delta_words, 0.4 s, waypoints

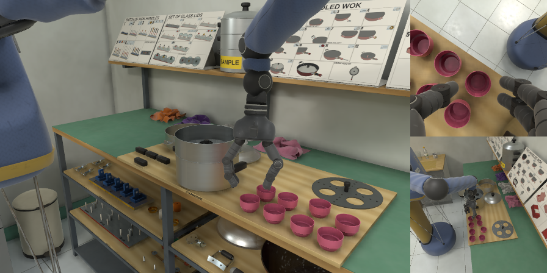R 123 374 768, -5 98 -20, -97 0 24, 64, tips 0 -44 177, 15 43 178, -15 43 178. Camera 473, 0 31 95, 100 0 0

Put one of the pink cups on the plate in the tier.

R right 2 down 42 near 1 close 1t500502500i500498500m500498500
